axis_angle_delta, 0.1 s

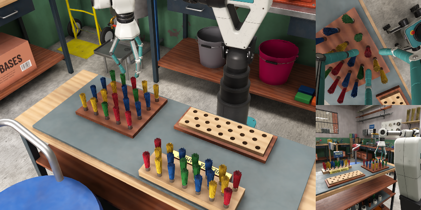R 451 -277 982, 0 0 -100, -44 90 0, 54, tips 0 -32 200, 29 17 200, -29 17 200. Base. Camera 1303 336 1659, -66 -40 -63, -47 88 -6

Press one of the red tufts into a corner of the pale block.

position: 0.1 -0.1 -1.3; rotation: -0.32 -0.86 0.41 0.1; gripper: 3.4; thumb: 0.0 0.9 0.0; index: -0.8 -0.4 0.0; middle: 0.8 -0.4 0.0
